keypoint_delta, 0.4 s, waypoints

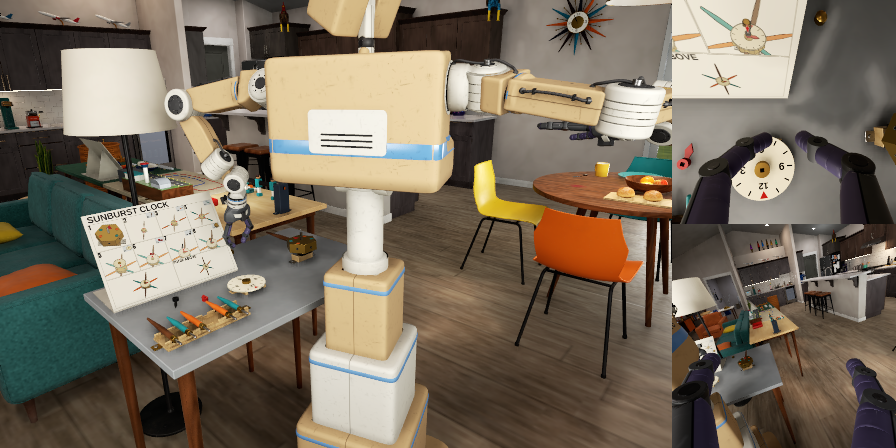R 577 143 1171, -55 14 82, 82 27 50, 126, tips 0 -74 146, 0 74 147. L -337 506 1393, -12 95 29, 69 -13 71, 23, tips 0 20 146, 0 -20 147. Base. Camera 637, -1 31 95, 100 2 0

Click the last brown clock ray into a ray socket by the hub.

R500500500 L458497389469517431477495436t500500500i500500500 B500500500
